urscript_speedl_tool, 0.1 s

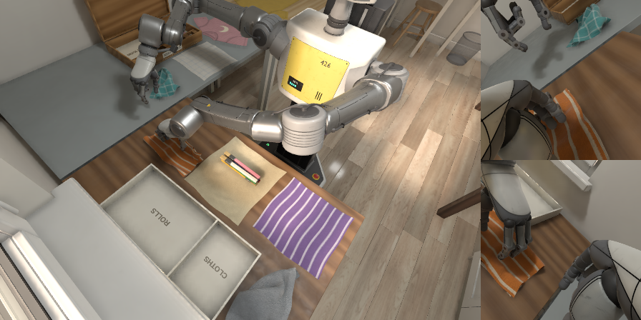R -307 650 727, 0 100 0, -42 0 -91, 31, tips 13 18 134, 16 84 135, 7 47 80, -11 43 71. L -205 742 576, -1 100 2, 77 2 -64, 66, tips 12 -10 134, 25 -92 135, 7 -92 135, -11 -93 131. Base. Camera 774, 5 83 56, 100 -6 0

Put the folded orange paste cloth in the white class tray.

speedl(in_tool([0.000, 0.000, 0.000, 0.00, 0.00, 0.00]), a=5) # right
rq_move(180) # right
set_thumb([0.000, 0.000, 0.000]) # right
set_index([0.000, 0.000, 0.000]) # right
set_middle([0.000, 0.000, 0.000]) # right
set_ring([0.000, 0.000, 0.000]) # right
speedl(in_tool([-0.009, 0.004, 0.023, 0.00, 0.00, 0.00]), a=5) # left
rq_move(93) # left
set_thumb([0.000, 0.000, 0.000]) # left
set_index([0.000, 0.000, 0.000]) # left
set_middle([0.000, 0.000, 0.000]) # left
set_ring([0.000, 0.000, 0.000]) # left
set_base([0.000, 0.000, 0.00])
